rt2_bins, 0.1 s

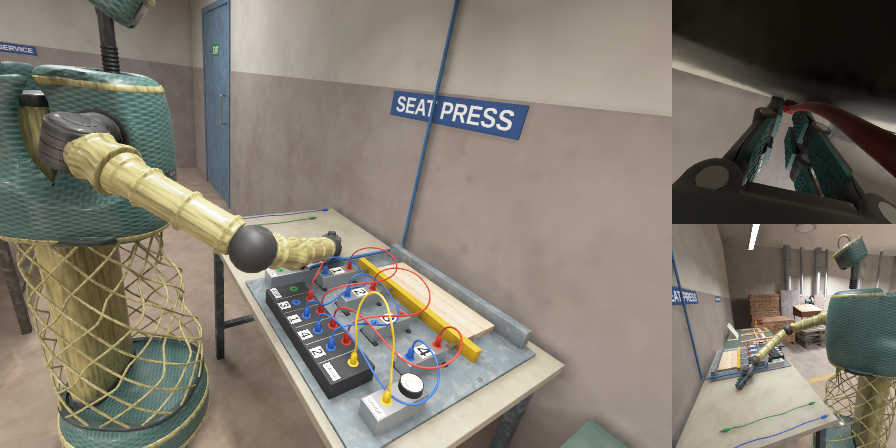R 760 264 29, 4 96 -28, -100 5 0, 14. Base. Camera 688 -1067 649, 6 92 -38, 99 -1 12

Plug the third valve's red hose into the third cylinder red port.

0 128 128 128 128 128 128 255 128 128 128
